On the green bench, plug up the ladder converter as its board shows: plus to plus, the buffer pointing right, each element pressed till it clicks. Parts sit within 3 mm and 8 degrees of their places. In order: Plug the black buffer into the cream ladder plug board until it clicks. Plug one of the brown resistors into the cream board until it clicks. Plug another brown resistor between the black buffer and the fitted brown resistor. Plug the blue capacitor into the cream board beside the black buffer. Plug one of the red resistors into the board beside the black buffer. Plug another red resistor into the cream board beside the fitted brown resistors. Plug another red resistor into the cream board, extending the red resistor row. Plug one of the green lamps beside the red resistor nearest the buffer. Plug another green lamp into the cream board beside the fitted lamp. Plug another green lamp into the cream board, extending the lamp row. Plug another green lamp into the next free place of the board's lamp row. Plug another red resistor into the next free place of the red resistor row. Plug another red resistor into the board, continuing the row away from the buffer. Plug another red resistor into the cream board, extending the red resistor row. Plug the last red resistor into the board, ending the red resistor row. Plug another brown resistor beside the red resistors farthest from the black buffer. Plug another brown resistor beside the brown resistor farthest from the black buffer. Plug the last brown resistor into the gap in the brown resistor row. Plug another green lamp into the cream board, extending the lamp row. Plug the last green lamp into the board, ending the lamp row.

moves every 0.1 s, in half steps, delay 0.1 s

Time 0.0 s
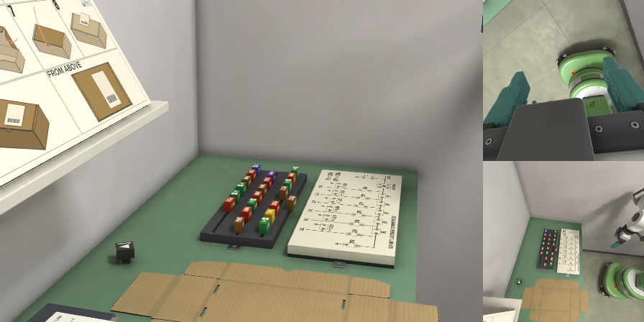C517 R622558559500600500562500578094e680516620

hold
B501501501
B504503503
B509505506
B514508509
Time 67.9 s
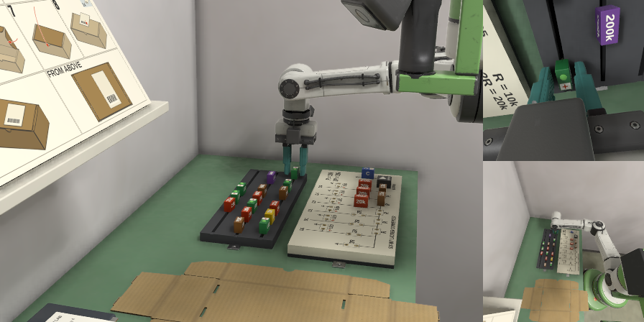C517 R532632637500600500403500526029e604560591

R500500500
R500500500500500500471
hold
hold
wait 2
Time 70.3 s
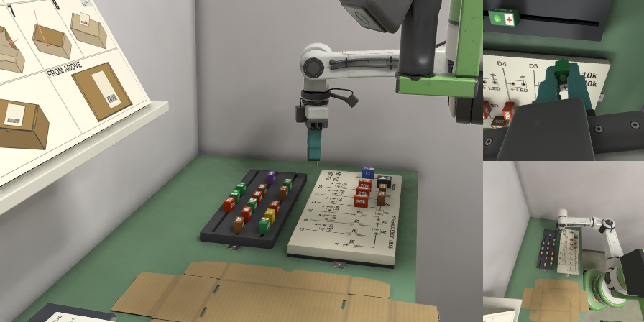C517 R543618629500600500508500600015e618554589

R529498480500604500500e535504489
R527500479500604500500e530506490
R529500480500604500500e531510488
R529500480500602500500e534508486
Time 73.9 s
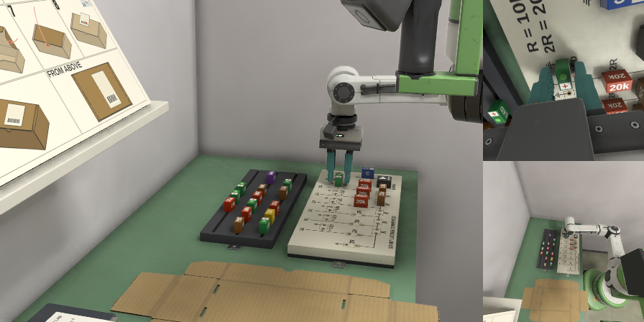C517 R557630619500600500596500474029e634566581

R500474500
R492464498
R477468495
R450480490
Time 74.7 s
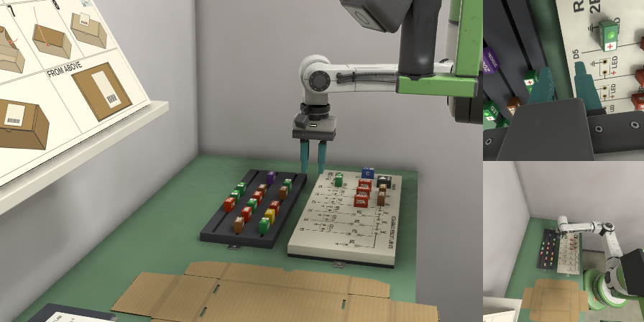C517 R537623616500600500596500474029e621562587

R437514488
R466516494
R487508499
hold
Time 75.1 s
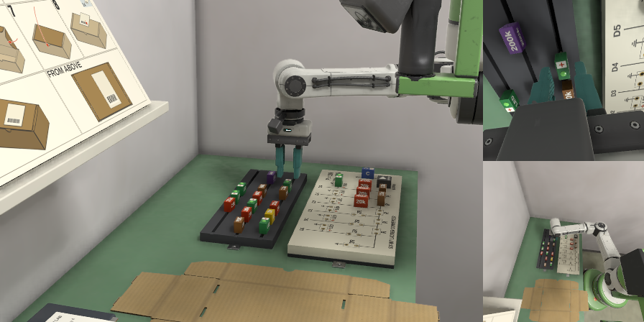C517 R525625614500600500596500474029e609563590

hold
R501516498
R501532498500498500500
R501534498
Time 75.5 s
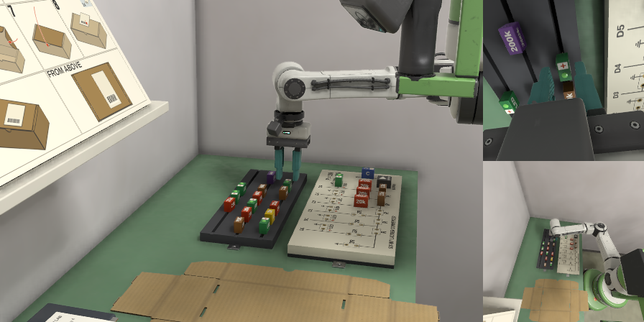C517 R525628614500600500596500474029e608564590

R500522500
R500510500
hold
hold
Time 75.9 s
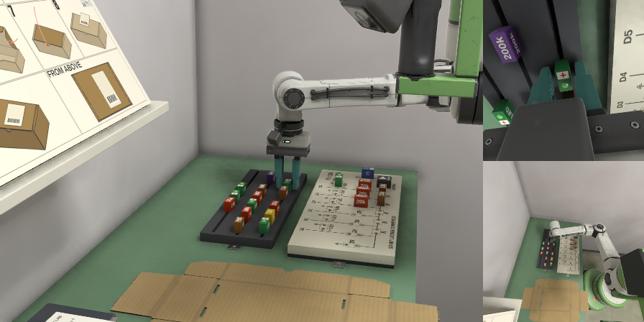C517 R525632614500600500597500474029e608567590

R500500500500500500471
Re499490502
hold
hold
hold
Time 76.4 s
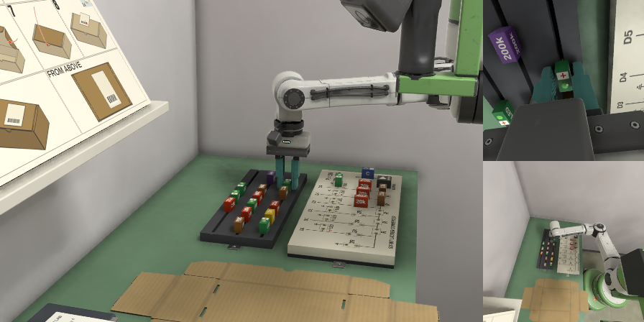C517 R525632614500600500597500474020e608566590

hold
hold
hold
R500478500
R501456498500498500500
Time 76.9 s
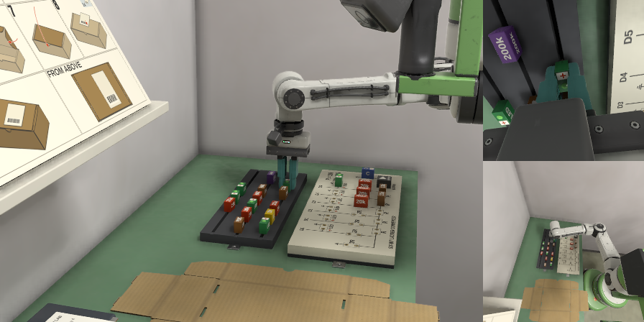C517 R525632614500600500597500474015e608566590

R505442499500488500500
R508444498500474500500
R516458496500448500500
R523476493501424498500e522474499
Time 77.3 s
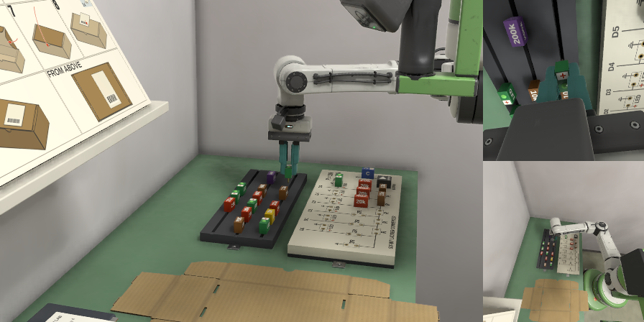C517 R526621613500600500599500484015e609561590

R529490492501408498500e528482496
R532496494498402499500e529490494
R532498494498398499500e529488494
R532500494500398500500e530490493
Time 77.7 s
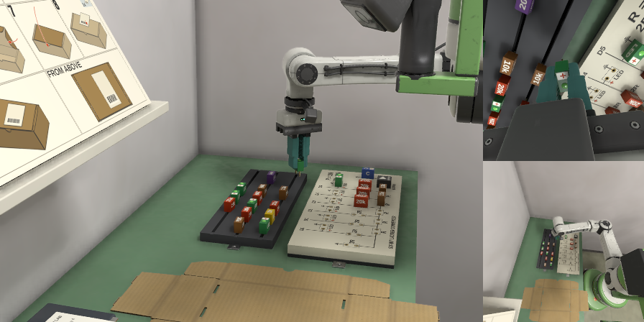C517 R532618612500600500589500545015e615557590

R531500491500398500500e530490493
R531500491500398500500e531494491
R531500491498396499500e531492491
R532496494500396500500e532488489
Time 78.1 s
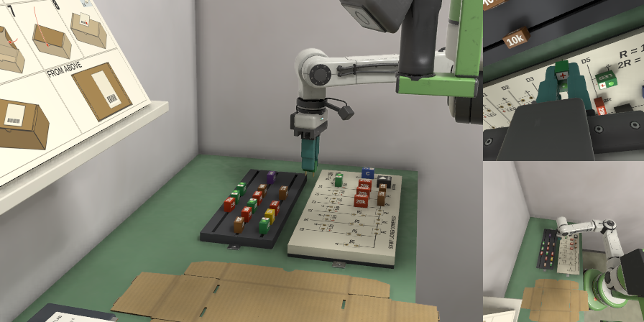C517 R539618610500600500534500594015e622555588

R533500492500398500500e530492490
R531500491500398500500e530490490
R531502491501396498500e531492488
R532504494500398500500e525494489
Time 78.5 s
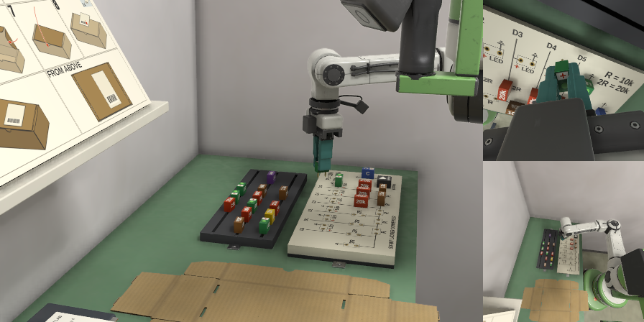C517 R545618608500600500460500592015e628553586

R529520494500404500500e529504487
R526534492500412500500e526512488
R519526495500434500500
R514520497500460500500
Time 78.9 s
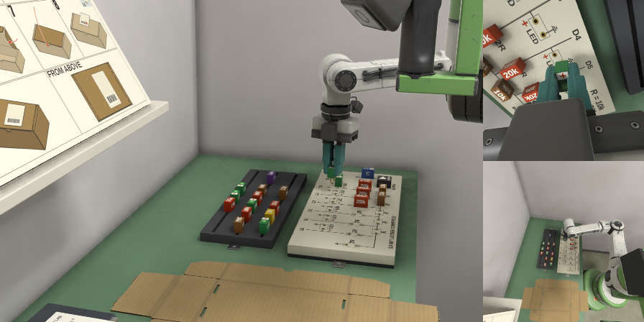C517 R551622607500600500410500544015e634553583

R505508499500482500500
R501504498500494500500
hold
hold
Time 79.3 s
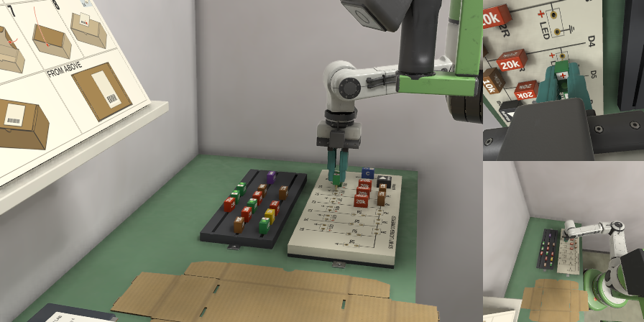C517 R553625607500600500404500526015e635555582

R500506500
R500514500
R500520500
R500522500
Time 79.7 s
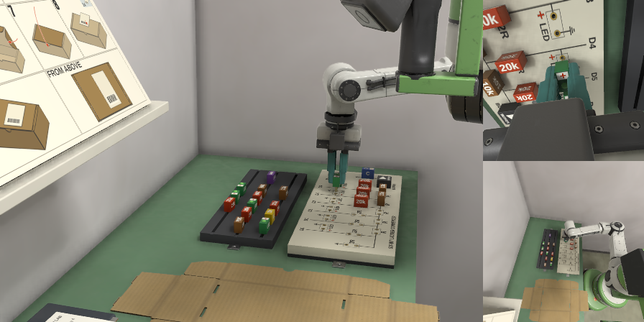C517 R553626607500600500404500526015e635556582

R500524500
R500526500
R500526500
R500534500
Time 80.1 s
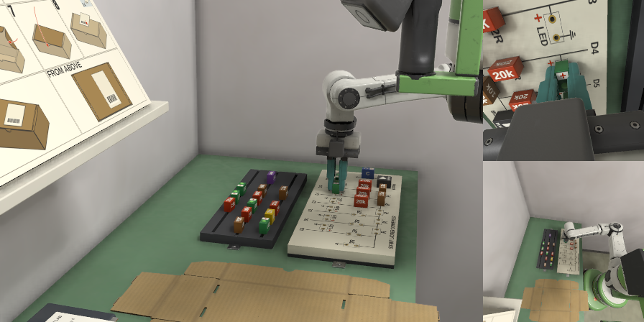C517 R553630607500600500404500526015e635558582

R500526500
R500518500
R500508500
R500498500
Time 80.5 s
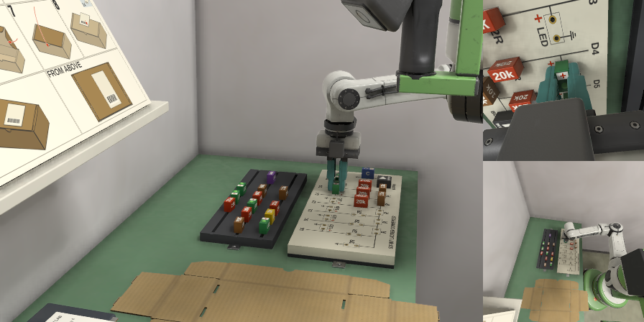C517 R553630607500600500404500526015e635559582

R500496500
hold
hold
R500496500500500500514
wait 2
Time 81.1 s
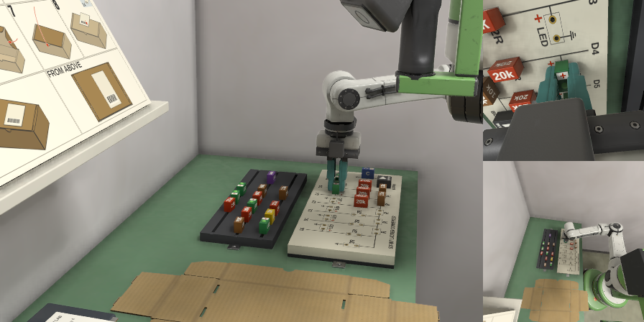C517 R553630607500600500404500526015e635559582

hold
hold
hold
R500490500
R500474500
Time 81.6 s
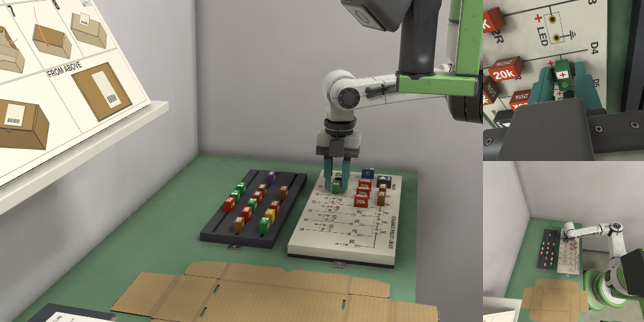C517 R553630607500600500404500526029e635558582

R493466500e491474506
R478468501
R454478503
R426490502
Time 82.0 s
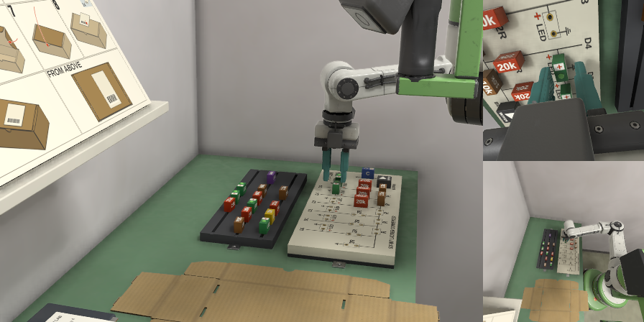C517 R551624607500600500404500526029e633554583

R400498503
R384500502e390504531
R379500503e381502526
R377500502e379502518
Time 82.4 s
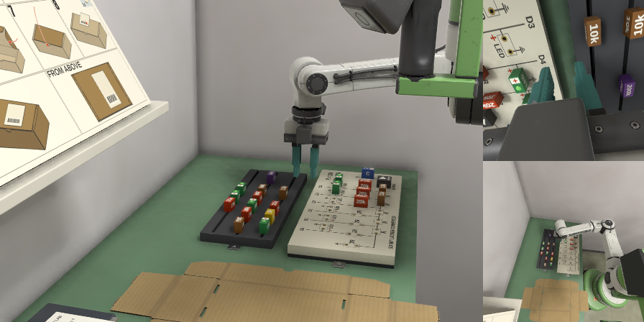C517 R532623607500600500404500526029e615555590

R382502501e382504510
R390498504e391504502
R412504503e410506497
R441514501
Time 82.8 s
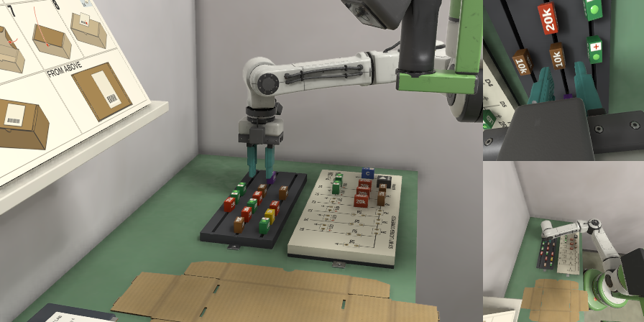C517 R506623608501600499404501526029e590555592

R468516502
hold
hold
hold
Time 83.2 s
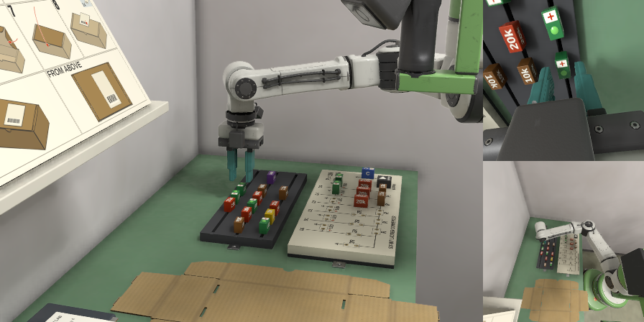C517 R498625608500600500404500526029e582557591

hold
hold
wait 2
R500516500
R501532498500498500500
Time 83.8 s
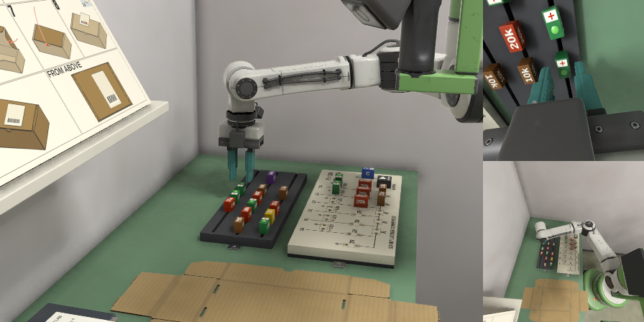C517 R498625609500600500404500526029e582557591

R501534498
R500522500
R500510500
hold
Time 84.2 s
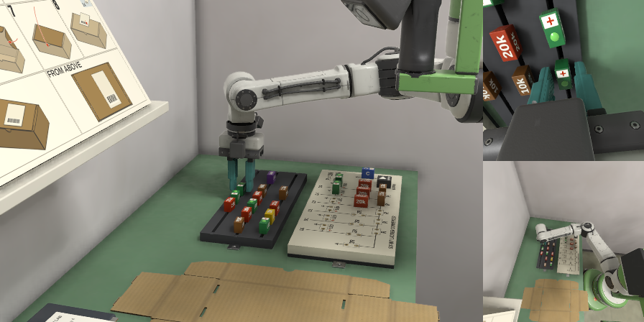C517 R498631608500600500403500526029e582561591

hold
R500500500500500500471
hold
hold
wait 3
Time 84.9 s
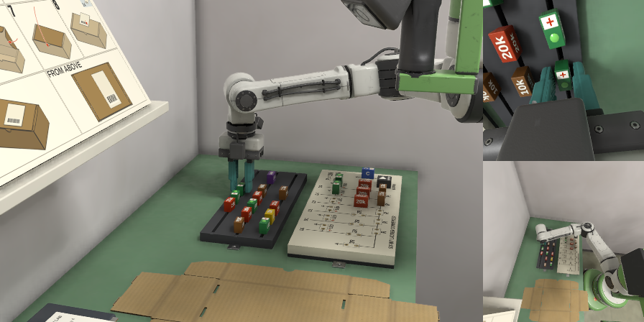C517 R498632608500600500403500526021e582561591

hold
hold
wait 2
R500478500
R503456499
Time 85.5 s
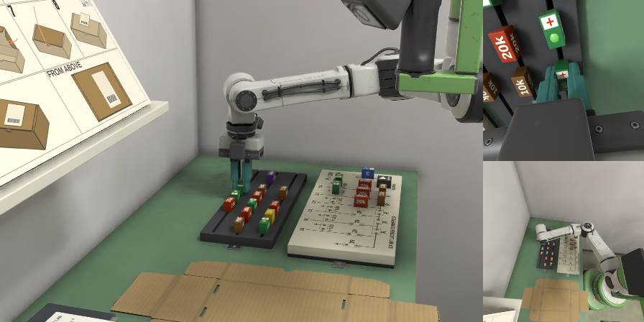C517 R498632608500600500403500526015e582561591

R514442497e515462507
R530442493
R559456484
R585474476
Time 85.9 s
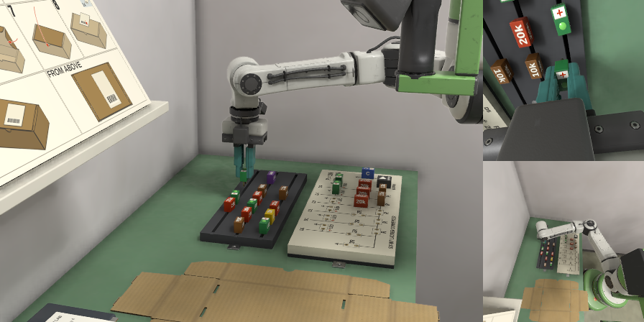C517 R501621608500600500403500526015e586554592

R604488472e602488498
R612496470e608490491
R616500470e611496483
R615504469e613500475
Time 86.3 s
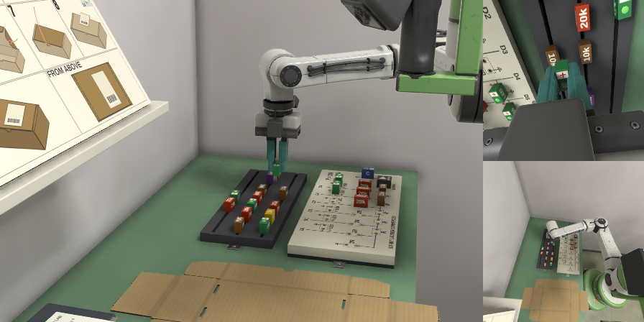C517 R521617602500600501403500526015e607552591

R609512470498502499500e605502470
R597520472
R571528480
R542532488
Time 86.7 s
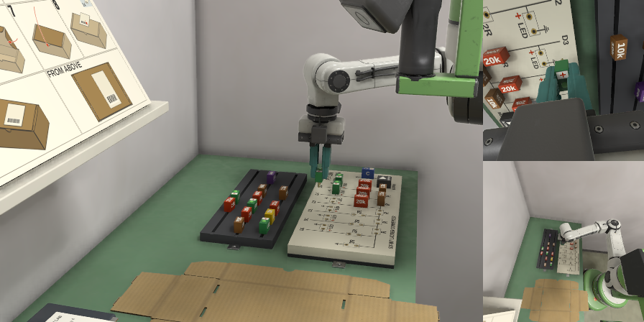C517 R544620596500600500404500527015e629553585

R519522495
hold
hold
hold
